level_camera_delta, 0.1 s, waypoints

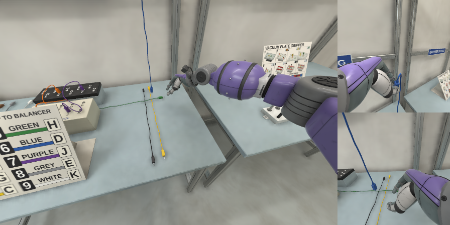R -2 355 505, -64 76 -6, -8 0 100, 16, tips 15 25 124, 15 68 125, 6 44 74, -10 40 66. L -111 -80 514, 64 73 22, 0 29 -96, 2, tips 15 -34 124, 16 -57 125, 6 -45 63, -10 -43 56. Base. Head 0 46. Camera 510, 0 72 70, 100 0 0

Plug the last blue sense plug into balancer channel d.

R500499500500500500499t500501500i500500500m500499500r500500499 L500500500499499500498t501487496i502514495m500500500r500500500 B500500500
